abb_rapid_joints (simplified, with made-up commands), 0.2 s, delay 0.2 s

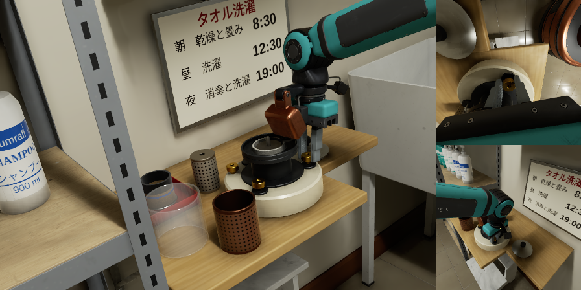R joints 3 2 109 8 70 -99, 659 -6 76, 0 14 -99, -100 -4 0, 25. Camera 59 667 518, 74 -54 -40, -64 -75 -16
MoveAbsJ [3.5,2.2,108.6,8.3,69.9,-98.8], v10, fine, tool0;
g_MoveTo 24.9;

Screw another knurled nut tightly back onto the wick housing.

MoveAbsJ [2.2,-0.6,111.8,5.6,62.8,-42.5], v80, fine, tool0;
g_MoveTo 15.8;
